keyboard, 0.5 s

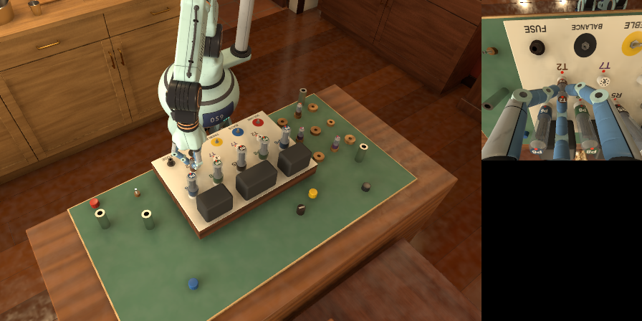R -124 876 728, 0 100 -1, 100 0 5, 12, tips 0 -13 145, 13 8 145, -13 8 145. Base. Camera 999, 2 77 64, 100 -3 0

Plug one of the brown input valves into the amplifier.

> r14 x12 thumb 0 -31 23 index 38 23 38 middle -37 22 37
